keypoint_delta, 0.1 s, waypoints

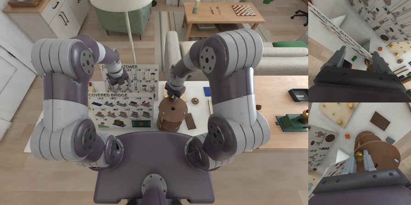R 108 621 361, 0 100 1, 77 0 -64, 25. L -183 590 411, 1 100 -1, 85 0 53, 80. Base. Head 0 62. Camera 1626, 0 88 47, 100 0 0

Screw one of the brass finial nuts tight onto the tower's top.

R501500500537501505465501494 L501499500501501501501501500 B500500500 E501497
